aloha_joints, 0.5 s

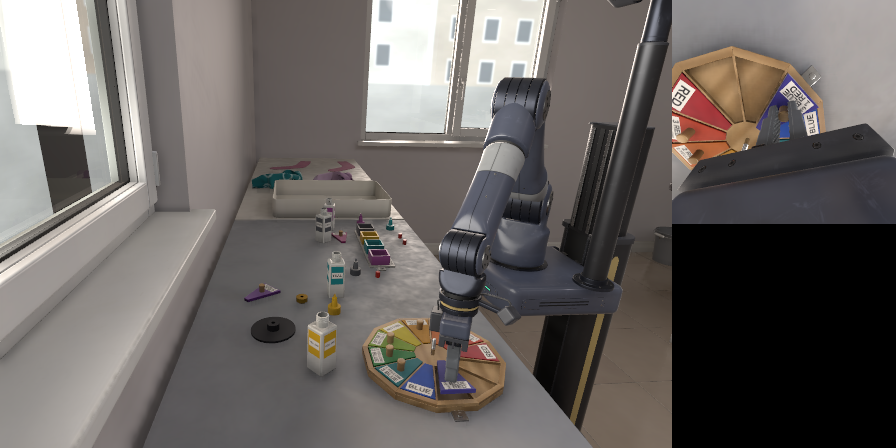R joints -50 52 77 4 47 -105, 391 409 48, 1 8 -100, 46 89 7, 14. Torso joints 501. Base. Camera 678 1009 531, -11 -94 -32, -99 10 3
[-0.869, 0.903, 1.346, 0.066, 0.827, -1.839, 0.13, 0.501, 0.000, 0.000, 0.000]

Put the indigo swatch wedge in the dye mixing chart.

[-0.863, 0.926, 1.342, 0.068, 0.809, -1.856, 0.00, 0.501, 0.000, 0.000, 0.000]
